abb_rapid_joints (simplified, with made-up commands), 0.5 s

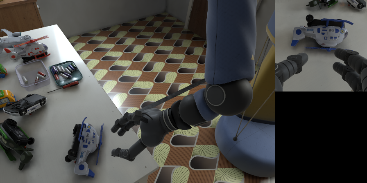R joints -46 132 5 100 -64 -21 -62, 680 -844 839, 8 -73 -68, -98 -18 7, 50, tips 0 -38 181, 15 35 182, -15 35 182. Torso joints 562. Camera 981 -728 1378, -69 -14 -71, -22 98 2
MoveAbsJ [-46.0,132.0,5.4,99.7,-63.9,-20.6,-62.5], v10, fine, tool0;
g_MoveTo 50.5;
Set_thumb [0.0,-37.6,180.9];
Set_index [15.2,35.3,181.8];
Set_middle [-15.2,35.4,181.9];
Set_torso [561.6];

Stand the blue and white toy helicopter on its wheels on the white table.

g_MoveTo 152.3;
Set_thumb [0.0,-119.0,156.4];
Set_index [15.2,118.5,159.6];
Set_middle [-15.2,118.6,159.6];
